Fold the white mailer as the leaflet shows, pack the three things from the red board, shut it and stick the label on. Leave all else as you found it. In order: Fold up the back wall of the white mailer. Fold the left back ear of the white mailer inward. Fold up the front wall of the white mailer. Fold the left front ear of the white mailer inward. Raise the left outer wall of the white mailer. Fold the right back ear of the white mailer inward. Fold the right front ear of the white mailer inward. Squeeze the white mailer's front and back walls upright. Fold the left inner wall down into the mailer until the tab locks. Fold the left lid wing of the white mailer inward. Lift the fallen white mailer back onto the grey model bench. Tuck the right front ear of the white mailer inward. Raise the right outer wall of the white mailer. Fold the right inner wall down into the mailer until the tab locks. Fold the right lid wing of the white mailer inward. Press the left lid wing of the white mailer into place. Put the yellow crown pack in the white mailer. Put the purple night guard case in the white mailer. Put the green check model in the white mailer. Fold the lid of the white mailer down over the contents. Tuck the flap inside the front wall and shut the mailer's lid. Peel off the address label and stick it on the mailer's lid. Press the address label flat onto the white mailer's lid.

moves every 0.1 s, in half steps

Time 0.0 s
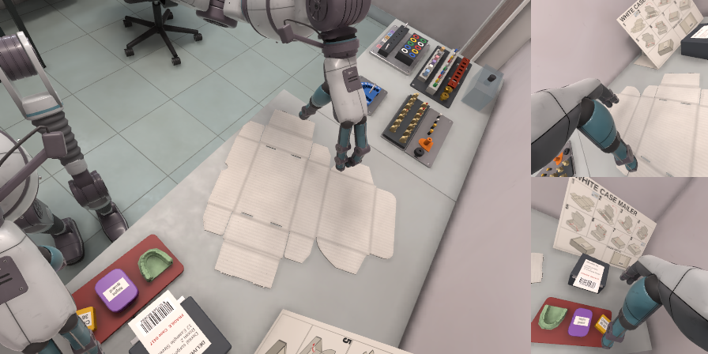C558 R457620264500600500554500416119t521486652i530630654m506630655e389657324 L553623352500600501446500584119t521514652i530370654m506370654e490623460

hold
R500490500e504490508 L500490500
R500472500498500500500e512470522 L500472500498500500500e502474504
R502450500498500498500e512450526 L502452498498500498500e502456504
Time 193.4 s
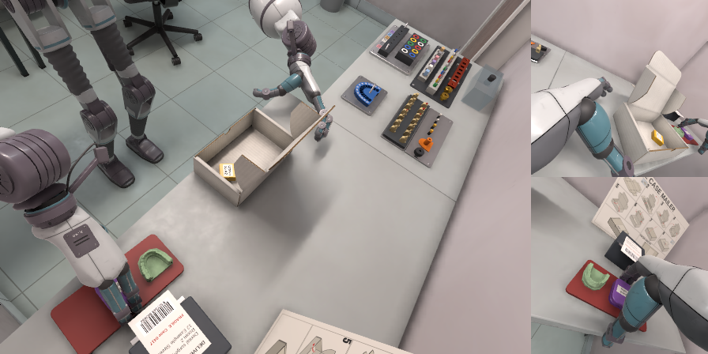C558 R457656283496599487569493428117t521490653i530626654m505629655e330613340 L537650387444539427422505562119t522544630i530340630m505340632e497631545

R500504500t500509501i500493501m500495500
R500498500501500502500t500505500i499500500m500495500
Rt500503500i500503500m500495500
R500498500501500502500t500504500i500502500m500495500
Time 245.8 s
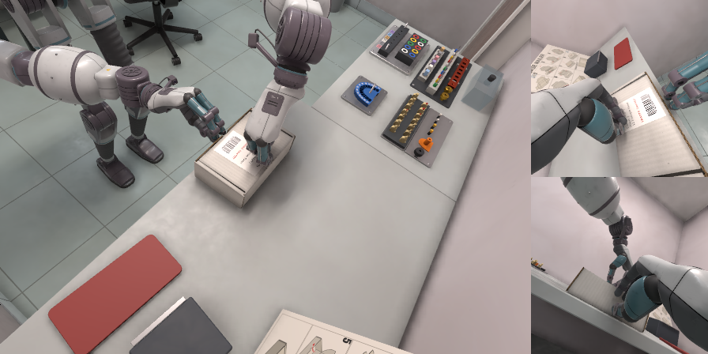C558 R495652370574542448534409475016t521540654i529576654m506576654e333659422 L523642353517599502541491591000t519451651i531440653m506437654e525593486

L464524528i501495502
L462522530
L462520530t501499500
L463520527
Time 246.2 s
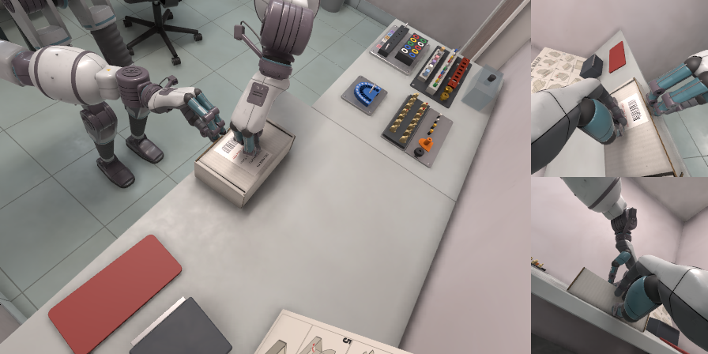C558 R496652371574542448534409475016t521540654i529576654m506576654e333659422 L516642358517599502541491591000t518452651i531441652m506437654e525595491

L463520527
L463520527t501499500
L463518527i502493503
L472502516t501499500
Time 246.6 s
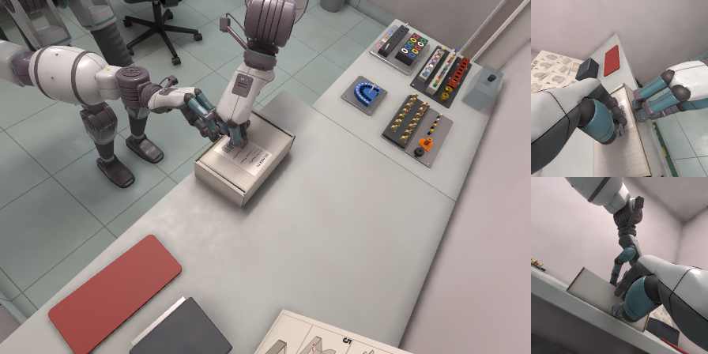C558 R496652371574542448534409475016t521540654i529576654m506576654e333659422 L508642363517599503541491591000t518453651i531441652m506437654e525597495

L489484502
L518474466t501497499i501496502m500501500e504476468
L546474431t502487496i499507497m501504498e498466436
L558490414t504478492i498514494m501507496
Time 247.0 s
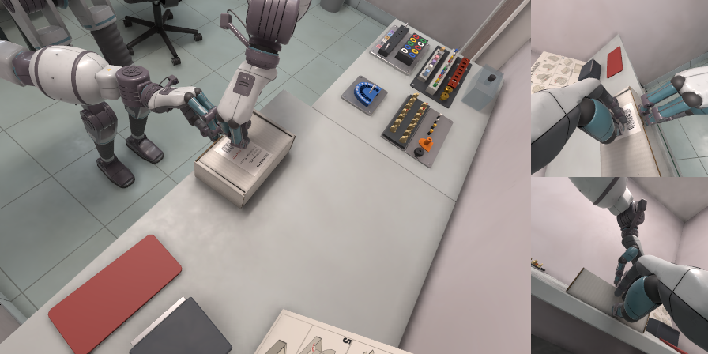C558 R496651371574542447534409475016t521540654i529576654m506576654e333659422 L511638357517599503541490591000t519449651i532437654m506437654e525594489

L560506414t503480492i498513494
L543518439t502489496i498507497m500504498
L521522469t501497499i498501500m500502499
L505526493t500504501i498497501m500499500
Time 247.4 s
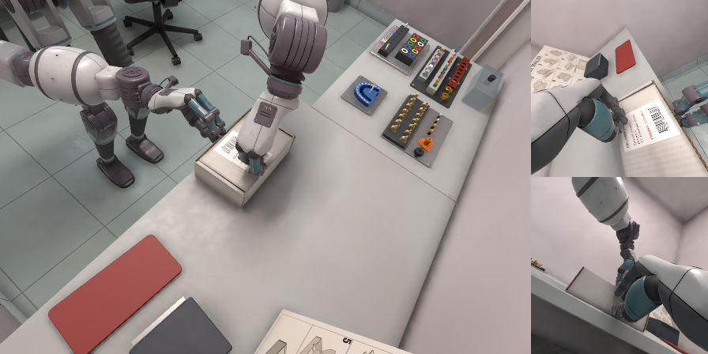C558 R496652370574542447534409475016t521540654i529576654m506576654e333659422 L520641344516599504541490591000t519447650i533438654m506437654e522592476

L498526501t500504501i499497501
L491524511
L477524520t500502500
L467524526
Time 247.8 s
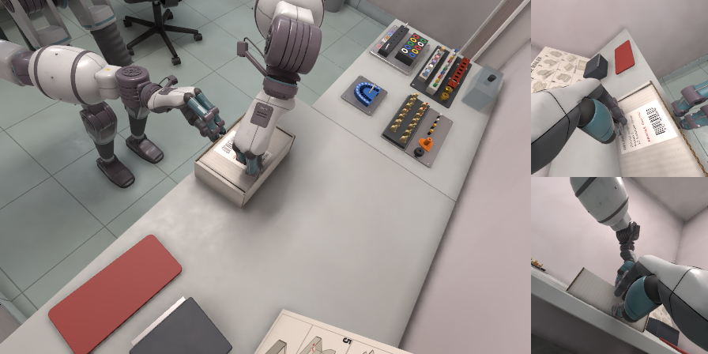C558 R496652371574542448534409475016t521540654i529576654m506576654e333659422 L517642345516599503541491591000t518451651i531440653m506436654e522593478

L462524530m500501500
L461522531
L462522530i502493503e505512527
L463520527
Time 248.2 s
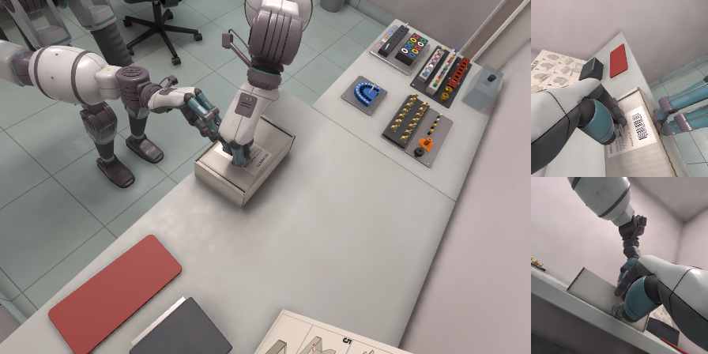C558 R496652371574542448534409475016t521540654i529576654m506576654e333659422 L510642350517599502541491591000t518452651i531442652m506437654e523595483

L463520527
L462520530
L462520530
L473520521
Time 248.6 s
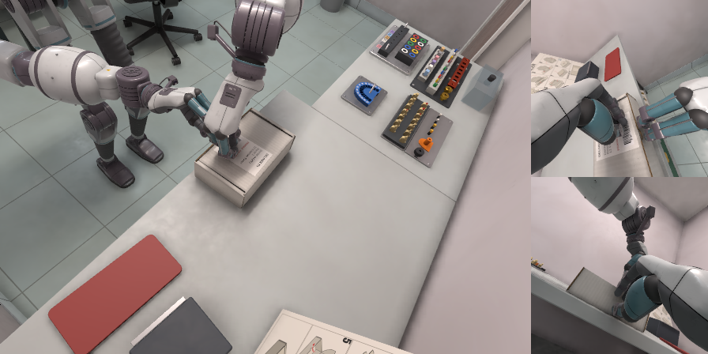C558 R496652371574542448534409475016t521540654i529576654m506576654e333659422 L503642356517599503541491591000t518453651i531442652m506437654e523597487

hold
L497520505
hold
L498518504
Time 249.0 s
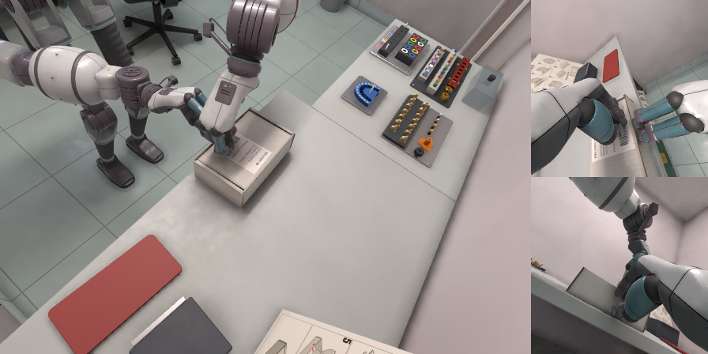C558 R496652371574542448534409475016t521540654i529576654m506576654e333659422 L501642356517599503541491591000t518453651i531442652m506437654e523598488

L500496503
R500500500t500499500m500501500 L503468503t501500500i502492503
R480490504t500495500i500504500m500505500 L510444518t501506501i501490502m500493501
R453480509t500492500i500508500m500508500 L515434539t500522502i501477502m499478502
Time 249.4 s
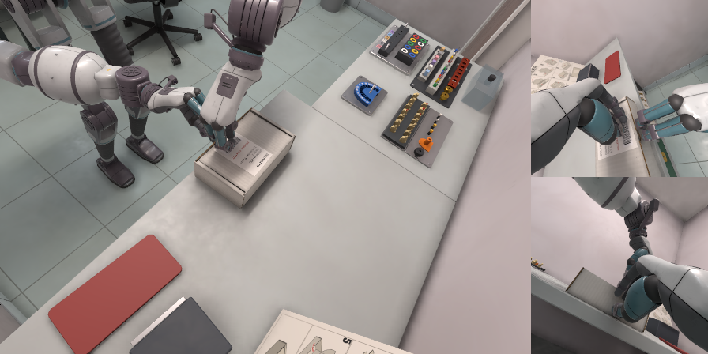C558 R494651370574542447534409475019t521539654i529577654m506578654e331659423 L502636358517599503541490591000t518454651i533433655m506435654e525595488

R437478512t500490499i500510500m500510500 L525440566t501533502i500469502m500465502
R436474508t500489499i500511500m500510500 L528444582t501529501i499473500m500475500e530470572
R439472487t500489500i500511500m500511500 L533446588t501517500i497481498m501486499e528468582
R442470463t500489500i500511500m500511500 L534448589i498491498m500491499e524468583
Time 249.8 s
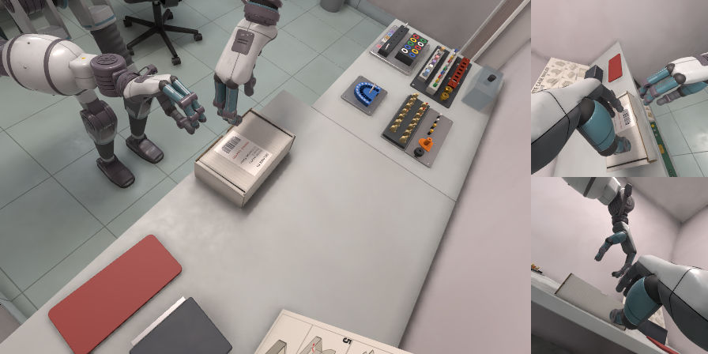C558 R481645371574542448534409475045t521526653i530591654m506591654e318655424 L508624374517598503541491591065t519487653i532400656m506403655e531589503

R442468447t500489500i500510500m500511500 L535446586t501501500
R439470442t500490500i500509500m500509500 L533446588
R439466442t500494500m500505500 L532446589t501499500i499500500
R440464443 L533446588
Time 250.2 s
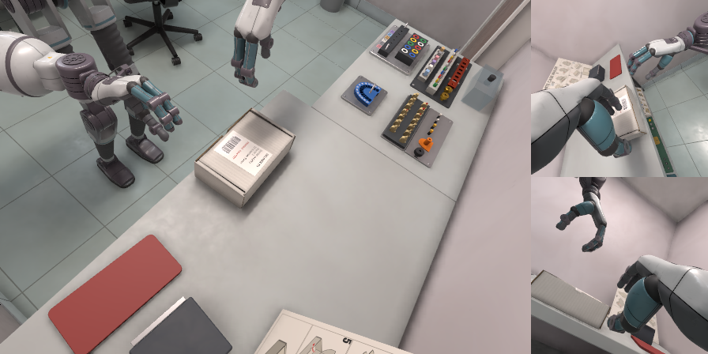C558 R468638359574542448534409475069t521514653i530603654m506603654e307649417 L515612392517598502541491591072t520488653i531396655m506397655e534583521

R442466445 L522464560t501499500i499501500
R443470446e449464465 L509488526
R460480460 L501502502
R483492480
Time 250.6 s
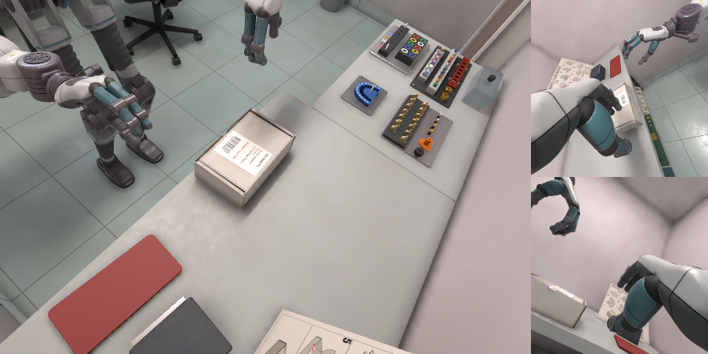C558 R457632349574542448534409475070t521513653i530603654m506603654e296642410 L518607400517599503541491591071t521487653i530397655m506397655e534580528

hold
hold
hold
hold
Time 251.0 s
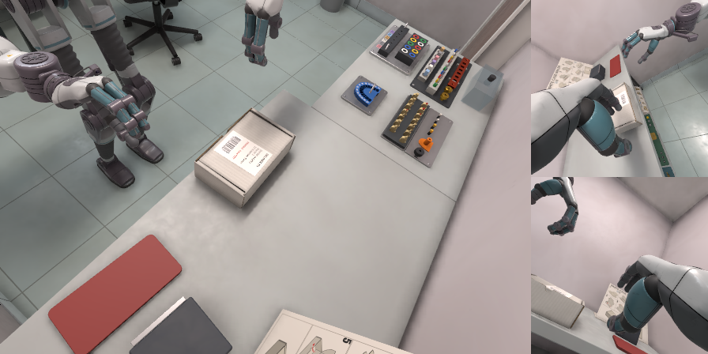C558 R457631349574542448534409475070t521513653i530603654m506603654e296642410 L518607400517599503541490591071t521487653i530397655m506397655e535580528

hold
L499500498
hold
hold
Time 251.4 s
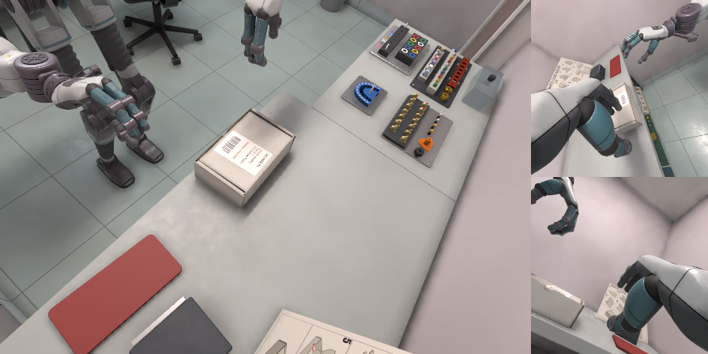C558 R457631348574542448534409475070t521513653i530603654m506603654e296642410 L518607400517599503541490591071t521487653i530397655m506397655e535580528

hold
L500500500
hold
hold
